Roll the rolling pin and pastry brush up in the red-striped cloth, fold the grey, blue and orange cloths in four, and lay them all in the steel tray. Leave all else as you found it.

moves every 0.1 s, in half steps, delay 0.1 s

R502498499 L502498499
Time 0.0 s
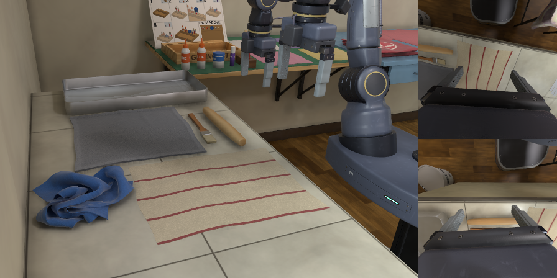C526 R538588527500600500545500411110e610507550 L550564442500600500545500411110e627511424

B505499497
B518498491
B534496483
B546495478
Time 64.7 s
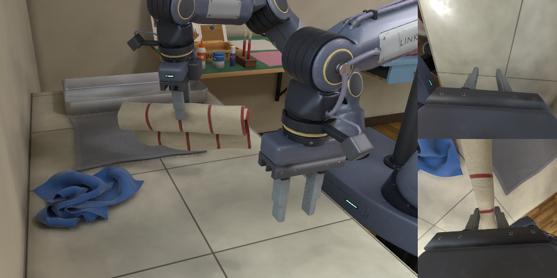C526 R490582445508598517517482597033e537533493 L535589366500600500407500464040e605512398

R475494507495474503500 L484498481500498500500
R475494507496474502500 L483498482
R477494507496474502500 L482498480
R477494507495474503500 L484498479
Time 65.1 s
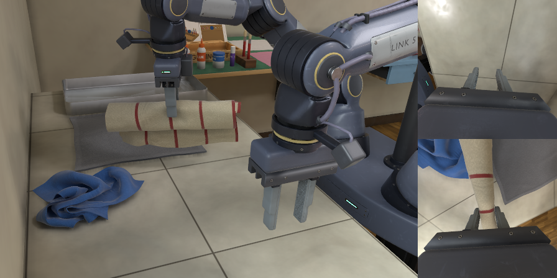C526 R484581446504599515498486599033e535535493 L531589361500600500407500463040e600515396

R477496507495474503500 L484498481
R477494507496474502500 L484500481
R476494505496474502500 L484498479
R478494504495476503500 L484498479
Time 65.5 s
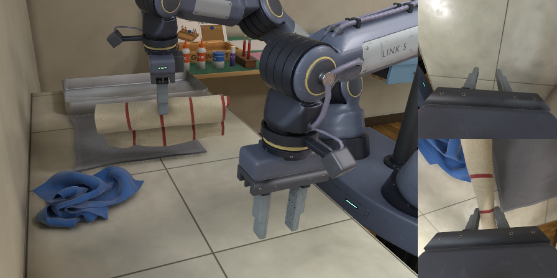C526 R478580447500599511479489597033e534537493 L527589357500600500407500463040e595518394

R478494506495474503500 L484498479
R479494507496476502500 L485498483
R487498506499486503500 L491500491
hold
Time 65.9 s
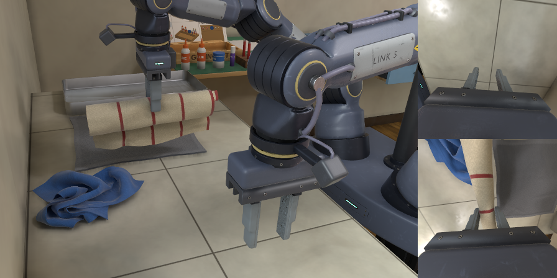C526 R473580447497600509463491593033e533538494 L524589353500600500407500463040e591522392

hold
R503496501
hold
hold
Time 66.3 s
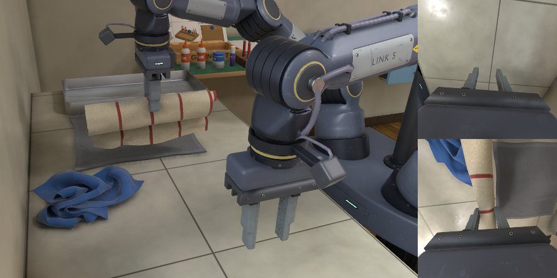C526 R473579447496600509463491593033e533538493 L524589353500600500407500463040e591522392

hold
hold
R504498503
hold
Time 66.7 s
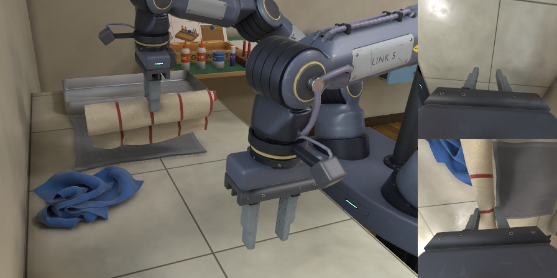C526 R474579447496600509464491593033e533538494 L524589353500600500407500463040e591522392

R504498503
hold
hold
hold
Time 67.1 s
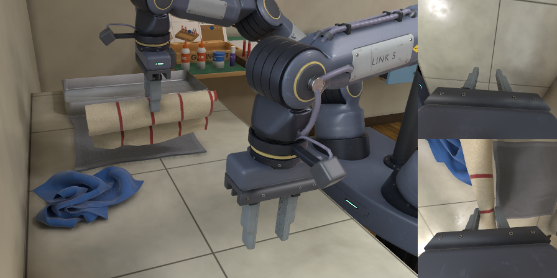C526 R474579447496600509464491593033e533538494 L524589353500600500407500463040e591522392

hold
hold
hold
B500499500
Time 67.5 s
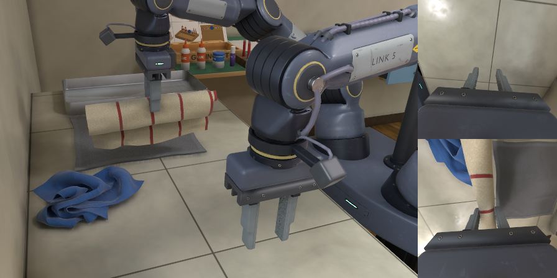C526 R474579447496600509464491593033e533538494 L524589353500600500407500463040e591522392

B500497500
B500495500
B500494500
B500493500
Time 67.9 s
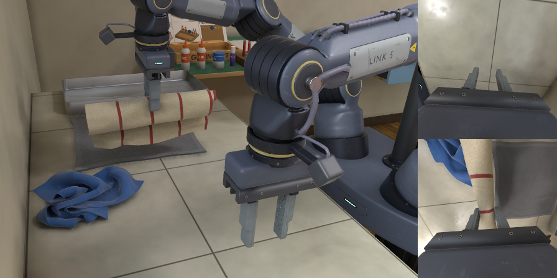C526 R473579449496600509464491593033e532538496 L523589354500600500407500463040e590522394

B500492500
B500491500
B500490500
B500490500
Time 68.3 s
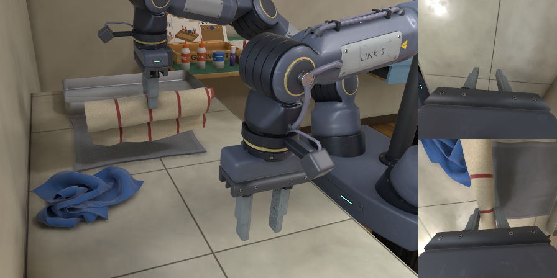C526 R471579453496600509464491593033e531538499 L521589358500600500407500463040e589522398

B500490500
B500490500
B500490500
B500491500
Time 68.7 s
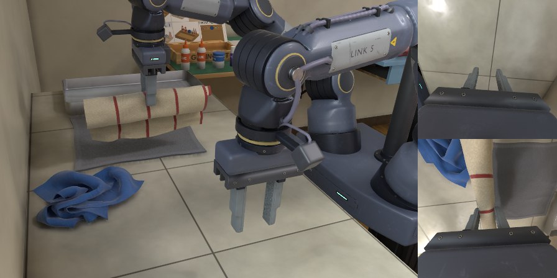C526 R470579457496600509464491593033e529538503 L520589362500600500407500463040e587522402

B500492500
B500494500
B500495500
L502498499 B500496500
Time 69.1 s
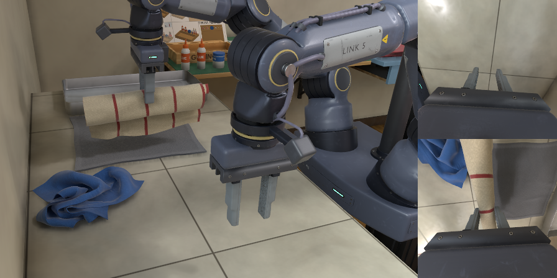C526 R469579460496600509464491593033e528538506 L519589365500600500407500463040e586522404

hold
hold
B500499500
B500497500
